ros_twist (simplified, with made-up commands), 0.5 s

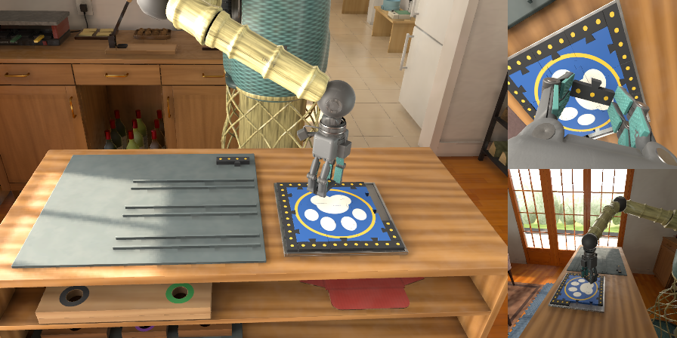R 712 126 82, 0 0 -100, -81 58 0, 69. Base. Camera 1680 -42 725, -85 -2 -53, -3 100 2

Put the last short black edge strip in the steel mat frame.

twist: {linear: {x: 0.038, y: 0.188, z: -0.003}, angular: {x: 0.00, y: 0.00, z: 0.71}}
gripper: {position: 0.061}
cmd_vel: {linear: {x: 0.000, y: 0.000}, angular: {z: 0.000}}
